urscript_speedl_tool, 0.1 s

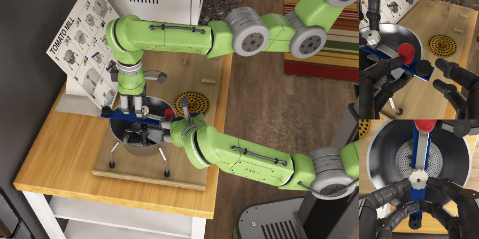R -122 805 736, 0 100 0, -8 0 -100, 19, tips 17 -18 146, 18 17 145, -18 5 141, -18 -5 141. L 2 820 692, -21 60 77, 96 0 27, 44, tips 18 30 146, 18 -30 147, -18 -30 146, -18 30 146. Base. Camera 1003, 0 76 65, 100 0 0

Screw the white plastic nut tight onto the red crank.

speedl(in_tool([0.002, -0.048, -0.003, 0.07, -0.04, 2.06]), a=5) # right
rq_move(246) # right
set_thumb([0.000, 0.000, 0.000]) # right
set_index([0.000, 0.000, 0.000]) # right
set_middle([0.000, 0.000, 0.000]) # right
set_ring([0.000, 0.000, 0.000]) # right
speedl(in_tool([0.000, 0.000, 0.000, 0.00, 0.00, 0.00]), a=5) # left
rq_move(166) # left
set_thumb([0.000, 0.000, 0.000]) # left
set_index([0.000, 0.000, 0.000]) # left
set_middle([0.000, 0.000, 0.000]) # left
set_ring([0.000, 0.000, 0.000]) # left
set_base([0.000, 0.000, 0.00])
